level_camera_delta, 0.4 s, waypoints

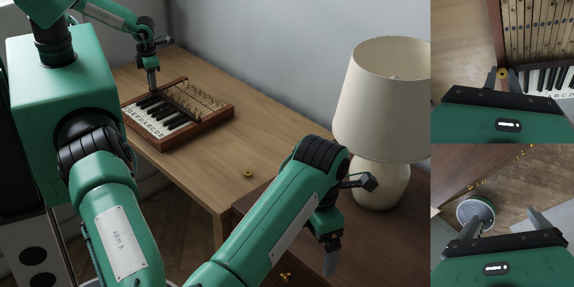R 141 765 666, 0 100 0, 33 0 -94, 110. L -276 967 1613, 0 100 0, 37 0 -93, 26. Base. Camera 1824, -3 61 79, 100 5 0

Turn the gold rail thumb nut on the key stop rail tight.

R500500500 L500500500500487500515 B500500500
